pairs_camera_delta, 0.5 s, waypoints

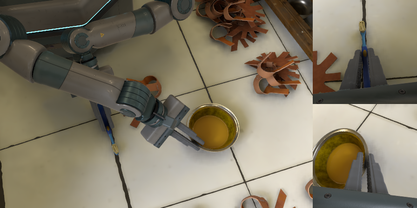R 114 111 914, 66 47 59, -62 78 6, 9. L -146 62 959, 25 90 36, -92 33 -19, 14. Camera 917, 1 -45 -89

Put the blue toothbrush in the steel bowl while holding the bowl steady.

R: position x=+0 y=+0 z=+1 rotation rx=-0.3 ry=+0.0 rz=+0.0 grip=-9 | L: position x=+116 y=-96 z=-32 rotation rx=+9.8 ry=+4.1 rz=+10.3 grip=-14
